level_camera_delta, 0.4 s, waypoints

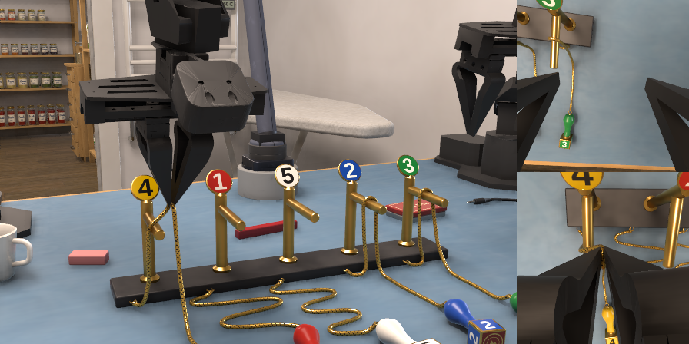R -78 135 508, -9 97 20, 91 0 41, 2. L 257 87 617, -10 97 22, 91 0 41, 66. Camera 249, 0 22 98, 100 0 0

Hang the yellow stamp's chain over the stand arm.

R504519517502498502498
